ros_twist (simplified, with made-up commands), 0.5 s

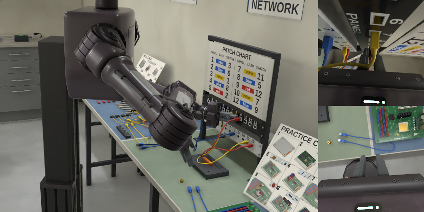R 340 -42 226, 38 18 -91, 42 -91 0, 23. L 551 391 234, 89 -45 1, -1 0 100, 11. Base. Camera 276 -1217 805, -4 95 -31, 100 5 4

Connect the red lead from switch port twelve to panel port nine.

right_twist: {linear: {x: -0.002, y: -0.003, z: 0.001}, angular: {x: 0.00, y: 0.00, z: 0.00}}
right_gripper: {position: 0.023}
left_twist: {linear: {x: 0.018, y: 0.014, z: 0.003}, angular: {x: 0.01, y: 0.00, z: 0.04}}
left_gripper: {position: 0.000}
cmd_vel: {linear: {x: 0.000, y: 0.000}, angular: {z: 0.000}}
